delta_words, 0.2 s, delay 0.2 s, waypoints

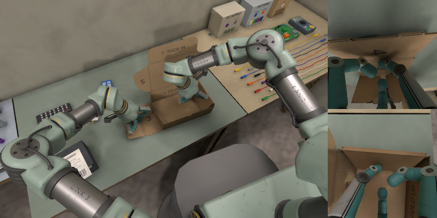R 149 710 503, 46 87 19, 0 22 -98, 16, tips 0 -11 152, 16 10 108, -16 10 108. L -101 749 403, 35 92 15, -71 16 69, 11, tips 0 -3 144, 17 -10 108, -17 -9 108. Base. Camera 763, 1 85 52, 100 -1 0

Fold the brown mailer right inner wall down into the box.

R left 3 up 3 away 3 tipnear 9 ccw 17 tipright 4 close 4t500507496i500500500m500500500 L left 3 down 18 near 3 tipnear 1 open 21t500538513i500500501m501500500 B500500500
